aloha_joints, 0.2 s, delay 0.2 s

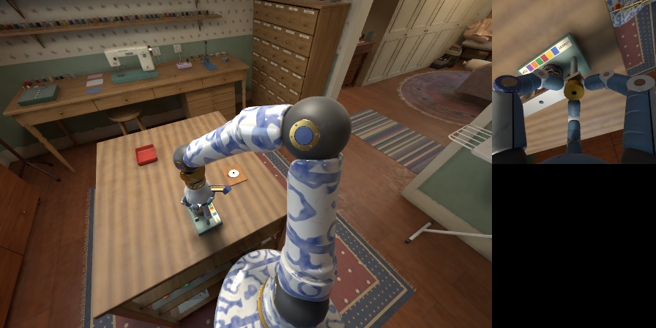R joints 25 23 62 119 -26 53 -81, 392 174 135, 0 0 -100, -67 74 0, 31, tips 0 -23 132, 20 12 132, -20 12 132. Torso joints 510. Base. Camera 18 128 720, 67 -19 -72, -28 -96 0
[0.430, 0.405, 1.082, 2.076, -0.456, 0.923, -1.405, 0.22, 0.000, -0.023, 0.132, 0.020, 0.012, 0.132, -0.020, 0.012, 0.132, 0.510, 0.000, 0.000, 0.000]

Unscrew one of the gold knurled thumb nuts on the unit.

[0.253, 0.313, 0.844, 2.075, -0.302, 0.882, -0.588, 0.22, 0.000, -0.023, 0.132, 0.020, 0.012, 0.132, -0.020, 0.012, 0.132, 0.510, 0.000, 0.000, 0.000]
